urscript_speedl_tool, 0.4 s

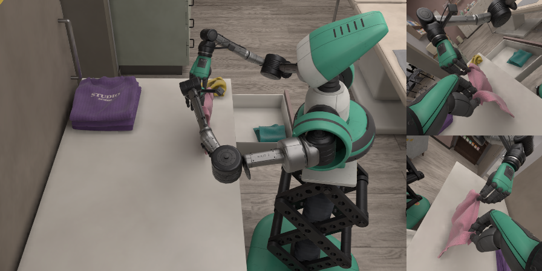R 12 1121 1536, 0 100 3, -31 3 -95, 0, tips 15 47 121, 23 58 126, 4 56 125, -13 49 122, -28 52 110. L -7 1112 1390, 1 100 4, -13 4 -99, 0, tips 20 -45 122, 22 -61 126, 4 -51 123, -12 -50 122, -28 -52 109. Base. Camera 2139, 1 67 74, 100 -1 0

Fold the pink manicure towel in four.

speedl(in_tool([0.063, 0.101, -0.062, -0.07, 0.00, 0.12]), a=5) # right
rq_move(255) # right
set_thumb([0.000, 0.000, 0.000]) # right
set_index([0.000, 0.000, 0.000]) # right
set_middle([0.000, 0.000, 0.000]) # right
set_ring([0.000, 0.000, 0.000]) # right
set_little([0.000, 0.000, 0.000]) # right
speedl(in_tool([0.027, 0.113, -0.059, 0.01, 0.01, 0.09]), a=5) # left
rq_move(255) # left
set_thumb([0.000, 0.000, 0.000]) # left
set_index([0.000, 0.000, 0.000]) # left
set_middle([0.000, 0.000, 0.000]) # left
set_ring([0.000, 0.000, 0.000]) # left
set_little([0.000, 0.000, 0.000]) # left
set_base([0.000, 0.000, 0.000])
